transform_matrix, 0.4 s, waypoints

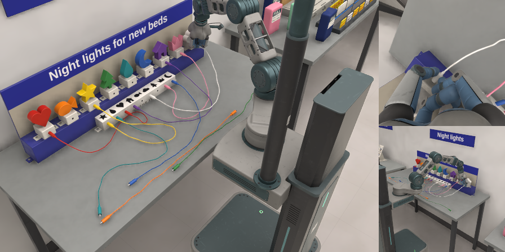R 651 -326 109, 24 -16 -96, 5 99 -16, 3, tips 0 -21 159, -16 0 128, 0 1 145, 22 0 96. Base. Camera -391 924 1056, 49 -56 -67, -75 -66 0
matrix: -0.970 0.045 0.238 0.651 0.005 0.986 -0.165 -0.326 -0.242 -0.159 -0.957 0.109; gripper: 0.003; thumb: 0.000 -0.021 0.159; index: -0.016 0.000 0.128; middle: 0.000 0.001 0.145; ring: 0.022 0.000 0.096
base: 0.000 0.000 0.000

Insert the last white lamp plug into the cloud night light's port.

matrix: -0.969 0.039 0.244 0.659 -0.002 0.986 -0.165 -0.324 -0.247 -0.160 -0.956 0.109; gripper: 0.000; thumb: 0.000 -0.010 0.155; index: -0.017 0.000 0.127; middle: 0.000 -0.009 0.137; ring: 0.023 0.000 0.099
